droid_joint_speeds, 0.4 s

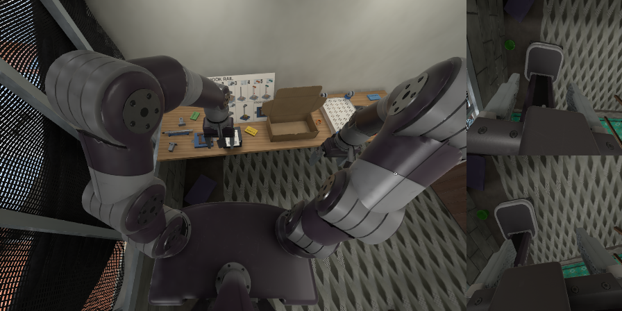R joints 33 7 12 125 0 36 -33, 304 -348 345, 0 0 -100, 0 -100 0, 94. L joints -25 11 7 116 0 46 24, 360 46 380, -1 0 -100, -1 -100 0, 73. Torso joints 847. Base. Head 0 60. Camera 8 -1 906, 50 0 -87, 0 -100 0

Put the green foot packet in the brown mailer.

[0.00, 0.00, 0.00, 0.00, 0.00, 0.00, 0.00, 0.00, 0.53, 0.17, 0.24, 0.11, -0.01, -0.53, -0.59, 0.22, 0.000, 0.000, 0.000, 0.000, 0.00, 0.00]
